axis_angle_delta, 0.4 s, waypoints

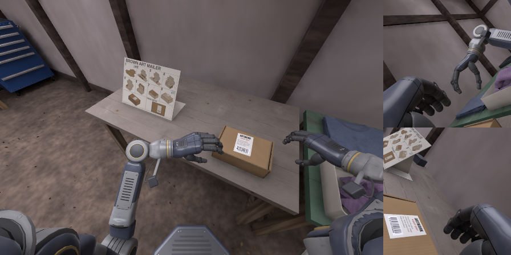R 374 -361 203, 38 16 -91, 84 36 41, 60, tips 15 9 124, 21 84 125, 4 84 126, -13 84 121, -27 87 109. L 355 -70 207, 8 -76 -64, -7 64 -76, 60, tips 15 -9 125, 21 -84 125, 4 -84 125, -13 -85 122, -27 -87 109. Base. Head 0 48. Camera 111 -1 624, 67 0 -74, 0 -100 0

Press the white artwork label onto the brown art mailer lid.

done
